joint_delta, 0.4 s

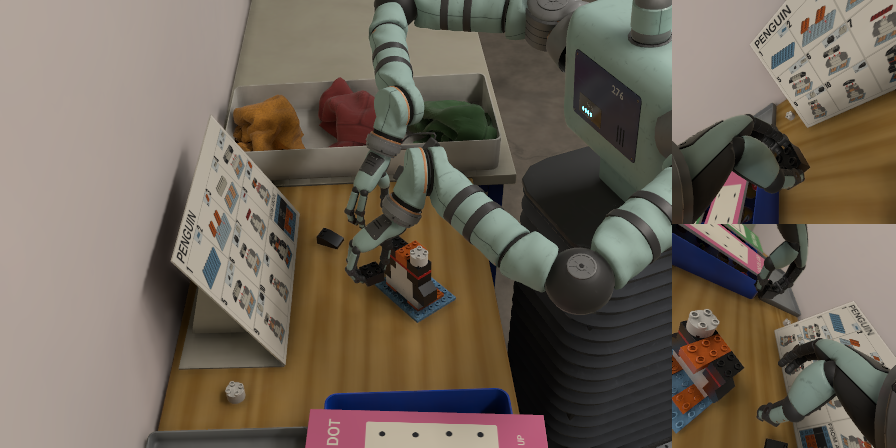R joints 82 60 -81 116 71 -66 79, 492 -104 160, 0 0 -100, 90 44 0, 55, tips 12 6 104, 20 73 106, 6 73 105. L joints 72 34 -57 97 74 -112 111, 554 56 176, 1 0 -100, -99 -11 -1, 26, tips 13 -19 104, 20 -58 105, 5 -58 105. Torso joints 266. Base. Camera 857 950 1083, -21 -73 -65, -94 33 -7

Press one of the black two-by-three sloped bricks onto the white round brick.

R460599503409613670148501t500500500i500500500m500499500 L545410429554633287836486t502477492i498514496m500510496 B500500500
